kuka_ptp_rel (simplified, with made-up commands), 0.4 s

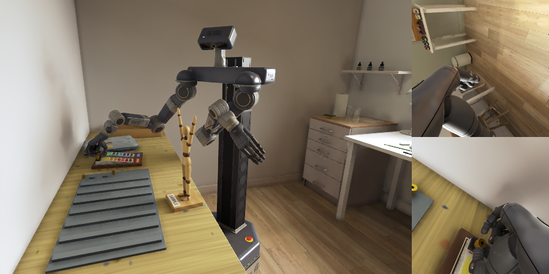R joints 60 46 -65 85 17 -77 42, 553 -399 60, 0 0 -100, 83 -56 0, 13, tips 16 27 107, 17 67 108, 6 43 71, -10 41 61, -21 39 55. L joints -69 45 81 135 -95 -94 -35, 199 341 186, -70 29 -65, -58 -76 29, 96, tips 15 12 123, 21 -106 124, 4 -106 125, -13 -107 122, -28 -104 102. Torso joints 516. Base. Camera 1057 882 533, -70 -66 -27, -69 72 1

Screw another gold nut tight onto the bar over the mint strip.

R: PTP_REL {A1 -3.17, A2 5.85, A3 0.62, A4 -4.39, A5 13.76, A6 6.35, A7 -16.56}
R: GRIP(13.4)
R: SET_ring({ring_x 0.1, ring_y 1.3, ring_z 1.9})
R: SET_little({little_x -0.5, little_y 0.3, little_z 3.3})
L: PTP_REL {A1 0.01, A2 0.02, A3 -0.06, A4 -0.02, A5 -0.06, A6 -0.01, A7 0.00}
